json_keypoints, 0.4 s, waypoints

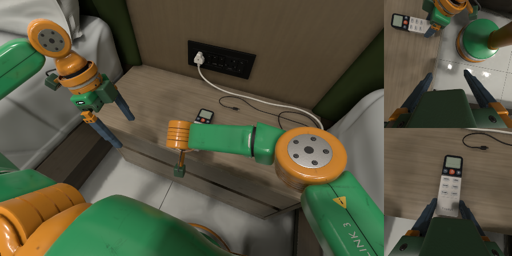R 386 133 19, 49 6 -87, 7 -100 -3, 55. L 281 289 134, -1 -25 -97, -96 -27 8, 80. Camera 119 30 493, 53 22 -82, 39 -92 0
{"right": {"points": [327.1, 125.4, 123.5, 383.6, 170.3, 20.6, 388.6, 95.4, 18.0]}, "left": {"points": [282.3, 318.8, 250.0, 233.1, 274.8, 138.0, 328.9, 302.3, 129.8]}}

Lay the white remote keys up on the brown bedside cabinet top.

{"right": {"points": [331.8, 107.7, 149.2, 372.3, 164.4, 46.2, 397.7, 104.3, 43.8]}, "left": {"points": [328.4, 302.1, 257.5, 275.2, 266.4, 144.4, 374.5, 277.4, 138.5]}}
